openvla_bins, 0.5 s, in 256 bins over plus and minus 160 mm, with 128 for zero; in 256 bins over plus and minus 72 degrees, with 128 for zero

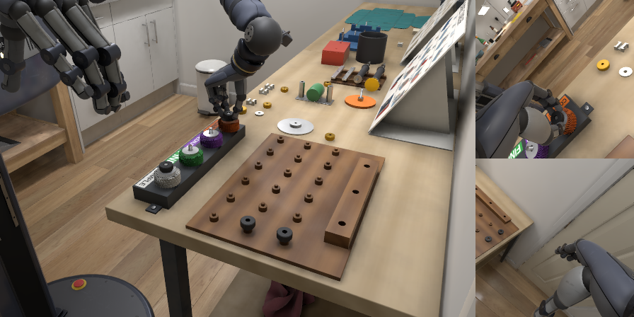R -168 -69 390, 0 86 51, 96 14 -24, 96, tips 15 -12 123, 21 106 124, 4 106 125, -13 107 122, -28 104 102. L -20 -108 955, 0 86 51, 76 33 -56, 17, tips 15 -31 124, 24 -62 125, 6 -64 126, -10 -43 56, -22 -42 51. Base. Camera 472, -1 -86 -51

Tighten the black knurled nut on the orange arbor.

128 128 128 128 128 128 255 128 128 128 128 128 128 128 128 128 128 128 128 128 128 128 128 129 129 128 92 106 64 129 148 134 130 117 131 128 117 131 128 128 128 128 128 128 128 128 128
